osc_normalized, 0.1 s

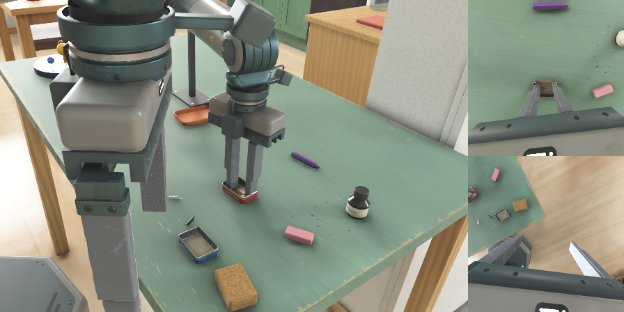R 584 -426 207, 0 0 -100, 0 -100 0, 128. L 687 -65 14, 0 0 -100, 77 -64 0, 33. Camera 652 -690 471, 3 85 -53, 100 0 4

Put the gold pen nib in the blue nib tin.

[0.000, 0.000, 0.000, 0.000, 0.000, 0.000, -1.00, 0.002, -0.002, -0.002, 0.000, 0.000, 0.000, 0.49]
